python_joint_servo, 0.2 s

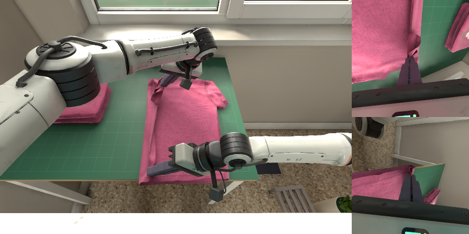R joints 55 40 -96 121 -122 30 -98, 289 70 795, 0 78 -63, 0 63 78, 3. L joints 82 -9 -97 49 56 -92 66, 614 44 849, 36 42 -83, -17 91 39, 2. Torso joints 336. Base. Head 0 55. Camera 142 0 1294, 57 0 -82, 0 -100 0
right.servo_j([0.959, 0.693, -1.673, 2.120, -2.126, 0.527, -1.708])
right.gripper.move(0.003)
left.servo_j([1.432, -0.149, -1.698, 0.858, 0.982, -1.601, 1.150])
left.gripper.move(0.002)
torso.move(0.336)
base.move(0.000, 0.000, 0.000)
head.move(-0.001, 0.962)

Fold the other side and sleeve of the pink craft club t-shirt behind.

right.servo_j([0.957, 0.725, -1.695, 2.113, -2.089, 0.467, -1.767])
right.gripper.move(0.000)
left.servo_j([1.406, -0.173, -1.691, 0.830, 0.968, -1.560, 1.163])
left.gripper.move(0.000)
